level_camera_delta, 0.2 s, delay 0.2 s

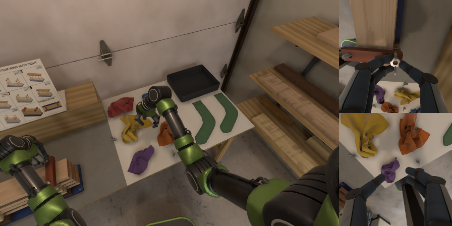R -109 716 479, 0 100 1, 100 0 -7, 44, tips 0 -31 146, 12 30 147, -12 30 147. L -587 749 310, -1 100 0, -42 0 91, 9, tips 0 16 144, 12 -14 146, -12 -8 146. Base. Camera 977, 0 79 61, 100 0 0

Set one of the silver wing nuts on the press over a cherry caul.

R500500500500500500501t500499500i500500500m500501500 L499502497500500500491t500490496i500511496m500506498 B500500500
